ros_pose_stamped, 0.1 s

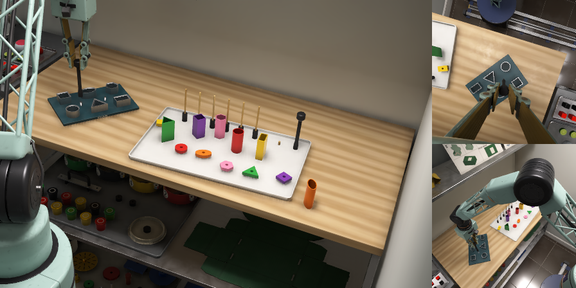R 790 343 1033, 0 0 -100, -16 99 0, 26. Base. Camera -692 -731 1987, 76 29 -57, 40 -91 7
pose: {position: {x: 0.7900, y: 0.3431, z: 1.0326}, orientation: {x: 0.082, y: -0.997, z: 0.001, w: 0.000}}
gripper: {position: 0.0259}
base: {forward: 0.0000, left: 0.0000, turn_left: 0.000}

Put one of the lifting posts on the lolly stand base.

pose: {position: {x: 0.7896, y: 0.3427, z: 1.0254}, orientation: {x: 0.082, y: -0.997, z: 0.001, w: 0.001}}
gripper: {position: 0.0000}
base: {forward: 0.0000, left: 0.0001, turn_left: 0.000}
